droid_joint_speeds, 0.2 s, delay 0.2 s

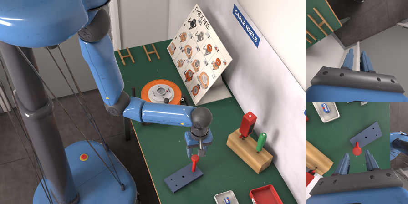R joints 56 4 100 0 -104 -120, 293 -526 156, 0 0 -100, -90 44 0, 46. L joints 33 -5 118 0 -104 -1, 371 402 207, 13 8 -99, -53 85 0, 24. Torso joints 837. Base. Camera -368 -1112 1496, 39 51 -77, 80 -61 0

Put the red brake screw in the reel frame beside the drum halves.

[0.00, -0.01, -0.22, 0.00, 0.24, 0.00, 0.51, 0.00, 0.00, 0.00, 0.00, 0.00, 0.00, 0.75, 0.000, 0.000, 0.000, 0.00]
